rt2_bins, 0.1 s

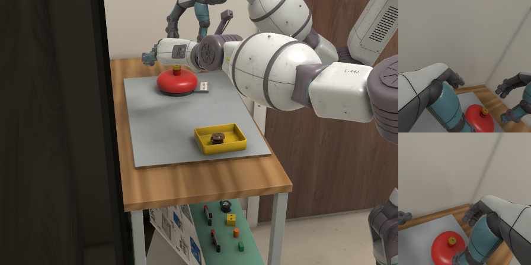R 588 -475 165, 25 7 -97, 51 -86 7, 80, tips 21 8 153, 34 108 155, 9 108 154. L 649 -347 157, -27 -77 -58, -92 39 -9, 119, tips 22 13 152, 30 -128 154, 6 -130 154. Base. Camera 992 883 684, -27 -82 -51, -95 31 0

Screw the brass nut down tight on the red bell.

0 123 128 131 132 117 119 83 128 128 128 128 128 128 128 128 128 128 128 128 128 128 128 0 128 128 128 128 128 128 128 128 128 128 128 128
